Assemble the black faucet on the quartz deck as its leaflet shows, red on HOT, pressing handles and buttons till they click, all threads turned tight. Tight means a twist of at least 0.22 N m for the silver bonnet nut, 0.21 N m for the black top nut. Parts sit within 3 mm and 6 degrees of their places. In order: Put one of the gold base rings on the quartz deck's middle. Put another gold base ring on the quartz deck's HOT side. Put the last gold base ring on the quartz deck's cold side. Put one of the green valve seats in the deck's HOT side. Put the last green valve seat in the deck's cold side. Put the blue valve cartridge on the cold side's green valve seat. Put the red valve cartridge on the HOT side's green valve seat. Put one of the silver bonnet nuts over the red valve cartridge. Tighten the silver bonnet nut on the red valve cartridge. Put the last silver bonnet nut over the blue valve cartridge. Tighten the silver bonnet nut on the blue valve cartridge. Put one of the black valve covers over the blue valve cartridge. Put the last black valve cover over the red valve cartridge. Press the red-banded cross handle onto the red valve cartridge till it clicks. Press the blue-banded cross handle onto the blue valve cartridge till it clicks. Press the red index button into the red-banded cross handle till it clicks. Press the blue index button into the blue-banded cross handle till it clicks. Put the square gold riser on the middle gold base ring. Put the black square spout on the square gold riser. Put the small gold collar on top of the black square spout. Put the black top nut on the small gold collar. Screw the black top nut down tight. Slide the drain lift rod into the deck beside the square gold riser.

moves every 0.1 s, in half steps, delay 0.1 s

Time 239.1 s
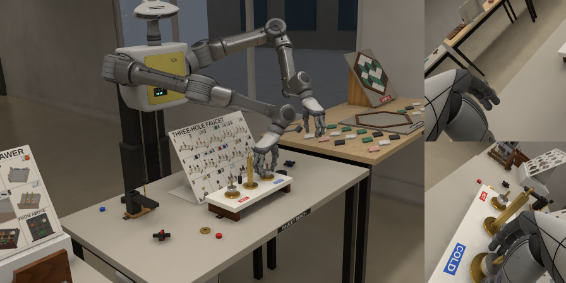C518 R544656642500600500420500440041t514522634i526579636m506579636r489543570e481576662 L601637698500600500455500589061t512488634i525410635m507410635r489457571e573534791

R496498499500410498500
R496498499500404500500e467458432
R498498500500402500500
R498498502502400500500
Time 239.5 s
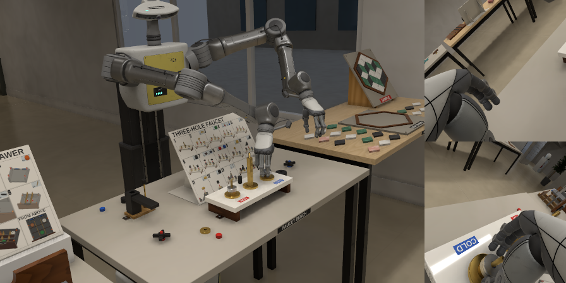C518 R544657641500600499476499403041t514522634i526580636m507579636r489544571e474568644 L601637698500600500455500589061t512488634i525410635m507410635r489457571e573534791

R500498502502400500500e454462439
R500496500502400500500
R498496500502400500500e448474444
R498498498502400498500
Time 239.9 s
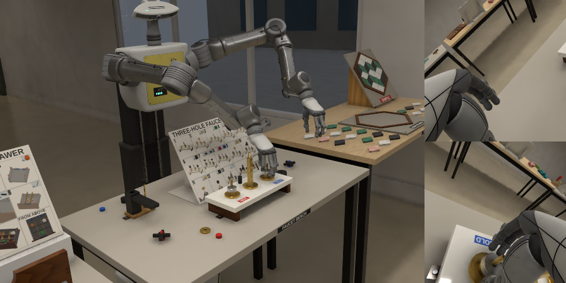C518 R544657642499600499549500413041t514522634i526580636m507579636r489544571e464560631 L601637698500600500455500589061t512488634i525410635m507410635r489457571e573534791

R498498500504400497500e448484452
R498498500504398499500
R500496500502398500500
R500496498502400498500
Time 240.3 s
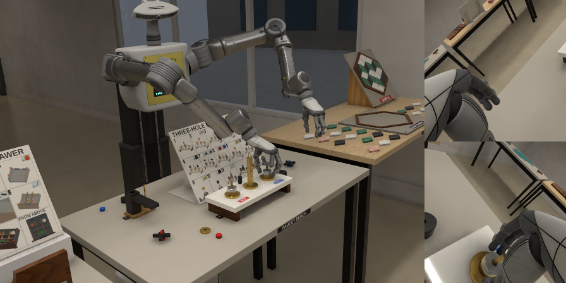C518 R544657642499600499596501472041t514522634i526580636m507579636r489544571e453555621 L601637698500600500455500589061t512488634i525410635m507410635r489457571e573535791

R500496498504402497500
R500496500504400499500
R500494500502400500500e554492546
R502492500502400500500e550532543
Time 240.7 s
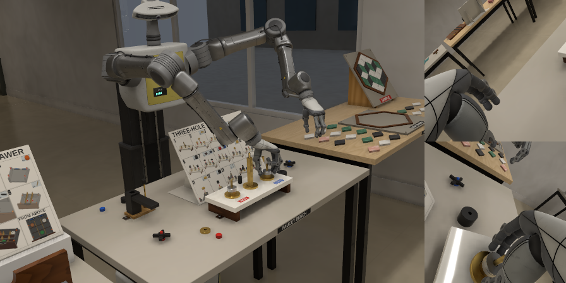C518 R544657643500600499589500545041t514522634i526580636m507579636r489544571e455549623 L601637698500600500455500589061t512488634i525410635m507410635r489457571e573535791

R498494500502398500500e542576536
R498496498502402500500e537608541
R493500495500436502500t500501500
R496498499501476504500
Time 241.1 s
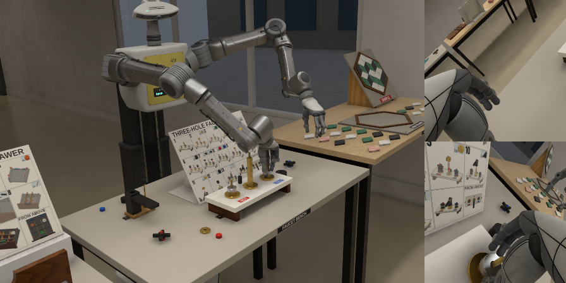C518 R544657643501600500537500593041t514522634i526580636m507579636r489544571e463561630 L601637698500600500455500589061t512488634i525410635m507410635r489457571e573535791

R498494502500496502500
R496496503
hold
Ri500498500m500498500
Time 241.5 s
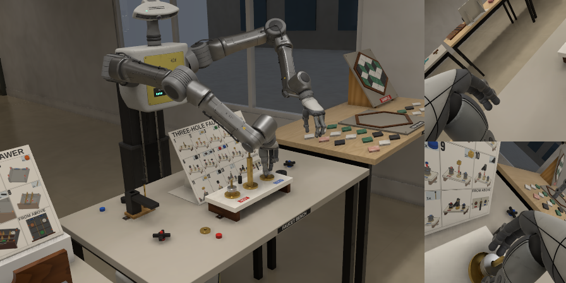C518 R544656643500600500532500595041t514522634i526580636m507579636r489544571e465565632 L601637698500600500455500589061t512488634i525410635m507410635r489457571e573535791

Rt501504500i500494500m500495500e498522502
R498498500m500494500
R498498498t501504501i500494500m500494500
Rt500498500i500494500m500494500
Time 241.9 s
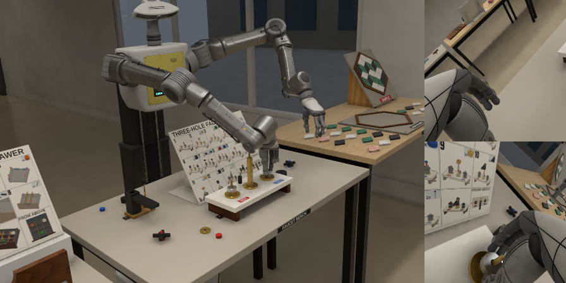C518 R544657642500600500532500595033t514525634i526574636m507574636r489544571e464566632 L601637698500600500455500589061t512488634i525410635m507410635r489457571e573534791

Ri500494500m500494500
Rt501505499i500497499m500498499
Rt502523495i499490497m499491496r500500498
Rt504537488i497484494m499485492r500500497
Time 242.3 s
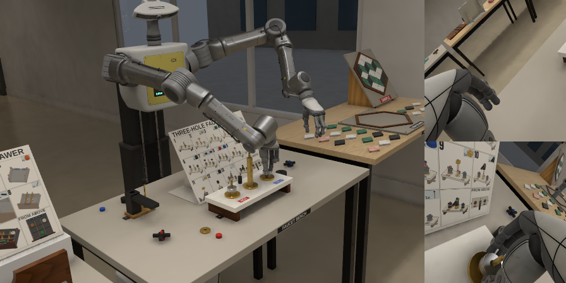C518 R544657642500600500532500595030t514524634i526570636m507570636r489544571e464567632 L601637698500600500455500589061t512488634i525410635m507410635r489457571e573535791

Rt505542483i497479492m499481491r500500497
R494496501500502500500t504541483r500500497
R494498501500534500500t504540483i496477491m499481491r500500497e476488476
R494498503500576500500t504540483m499482492r500500497
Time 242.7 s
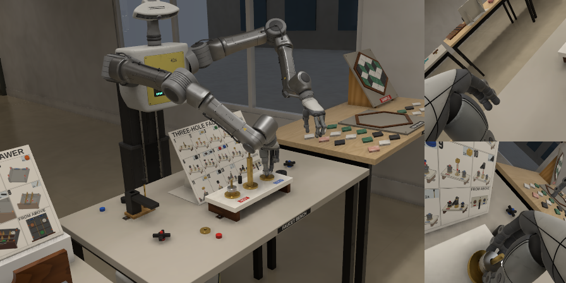C518 R545657642500600500536500593024t515528634i527570635m507568634r489544567e464566632 L601637698500600500455500589061t512488634i525410635m507410635r489457571e573534791

R494496501500600498500t504540483r500501497
R494496501500604498500t504541483m500484493r500501497
R496496503502606498500t504541483r500501497
R499496504502604498500t504540483r500501497
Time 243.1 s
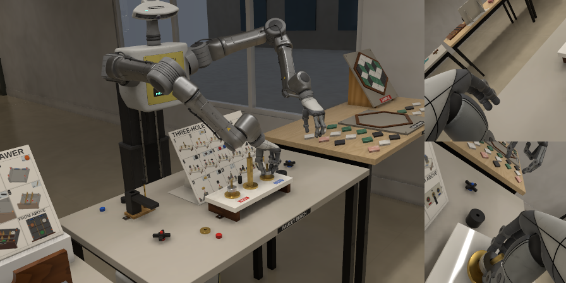C518 R544657642500600500589501546024t515528634i525570635m506567634r489545563e454555622 L600637698500600500455500589061t512488634i525410635m507410635r489457571e573534791

R499496504500604500500t504541482
R498496502500606500500t504541482r500501498e541464540
R500496502498606498500t504541482r500501499e531504527
R498496502496604501500t504542482m500485493e530528525
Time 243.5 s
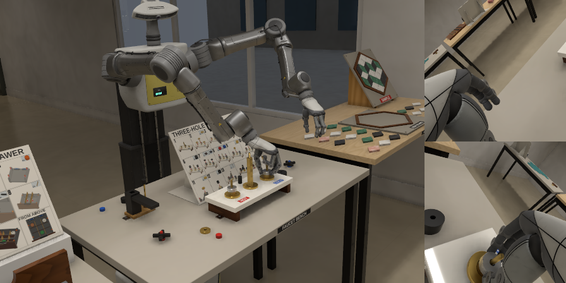C518 R544657641500600501595500469025t515527634i525569635m506566634r489546560e458546626 L601637698500600500455500589061t512488634i525410635m507410635r489457571e573535791

R498496502498604500500t504543482i498479492m500486494
R498496502498606500500t503543482e556520558
R500496502498606500500t503543482
R500496502496604501500t503543482e543556554
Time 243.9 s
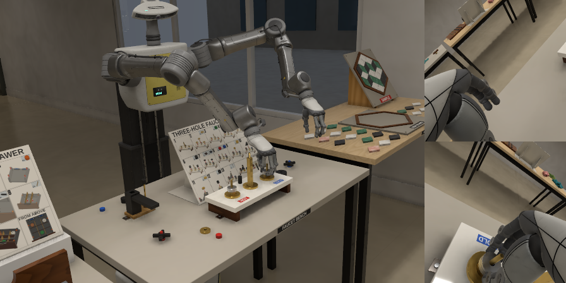C518 R543657641500600501545501411024t515527634i527568635m507566634r489546560e465551632 L601637698500600500455500589061t512488634i525410635m507410635r489457571e573535791

R500496502498588500500t505543482i495481493m499484492
R502496500498568500500t505543482
R502496500498560500500t505543482
R502496500498558500500t505543482i497480492
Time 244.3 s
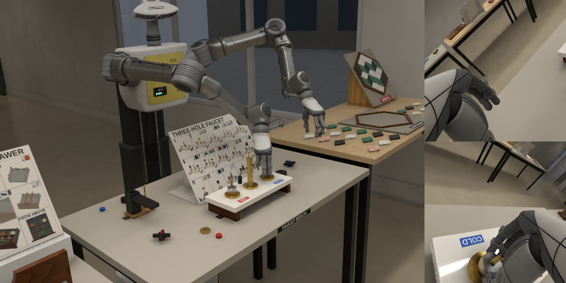C518 R543657641500600501487501401025t515527634i526569635m506566634r489546560e472560641 L601637698500600500455500589061t512488634i525410635m507410635r489457571e573535791

R502496500498556500500t505542482e528530550
R502496498498556500500t505542482
R502496498498558498500t505542482
R502496498498558498500t505542482
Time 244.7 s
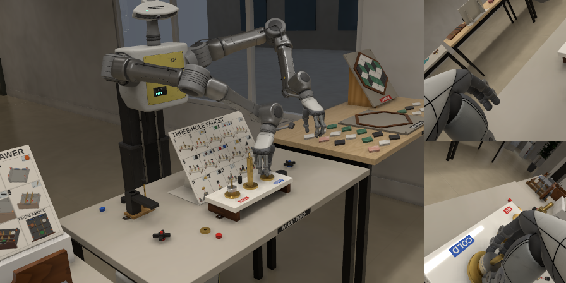C518 R543657642500600500448500415024t515527634i527568635m506567635r489546560e477566650 L601637698500600500455500589061t512488634i525410635m507410635r489457571e573535790

R498496498500556500500t504542483m500481491e519554556
R496496499500556500500t504541483i496482493m500479490
R494496499498538500500t504541483
R492496501498518500500t504541483
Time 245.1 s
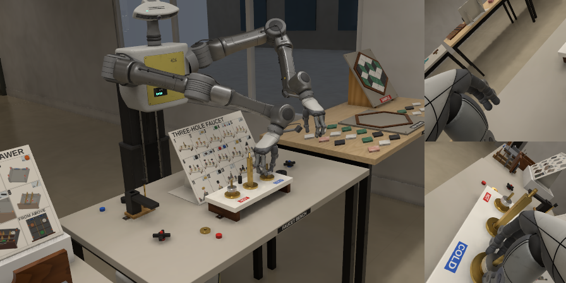C518 R544657641500600500419500442024t515528634i527566635m507570635r489546560e481575660 L601637698500600500455500589061t512488634i525410635m507410635r489457571e573535791

Rt504541483i496484494m498477489
Rt504541483
Rt503535487i496487495m499480491
Rt501516496i499495498m501491497
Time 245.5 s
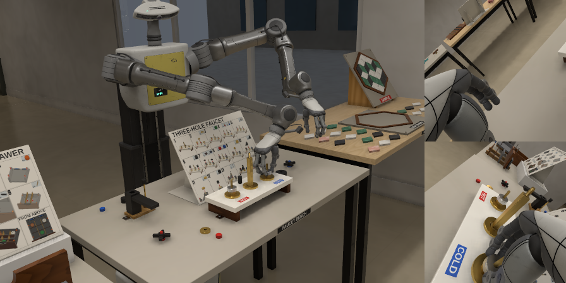C518 R544657641500600500417500445024t515528634i526566635m505570635r489546560e482576663 L601637698500600500455500589061t512488634i525410635m507410635r489457571e573534791

R491496506t500499500i501501500m501500500
Rm501501500
Ri500501500
Rt500500499m501501500
Rt500499500i499502500m501502500
Rt499496500i499507500m500506500r500499502
